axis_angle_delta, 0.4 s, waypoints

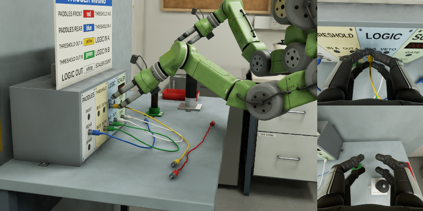R 490 -470 1166, 79 0 -62, 0 -100 0, 26, tips 18 -21 147, 18 21 147, -18 21 147, -18 -21 146. L 612 4 1016, 79 0 -61, 0 -100 -1, 0, tips 18 3 145, 18 -6 146, -18 -8 146, -18 10 146. Base. Camera 239 1187 1300, 20 -95 -23, -98 -21 3

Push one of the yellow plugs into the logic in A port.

right position: 0.1 0.0 -0.1; rotation: -0.10 0.99 -0.01 0.2; index: 0.0 0.0 0.0; middle: 0.0 0.0 0.0; ring: 0.0 0.0 0.0
left position: 1.1 0.0 0.0; rotation: -0.34 -0.83 0.45 0.6; thumb: 0.0 -3.2 -2.5; index: 0.0 4.5 -4.0; middle: 0.0 4.6 -4.0; ring: 0.0 -4.7 -4.0
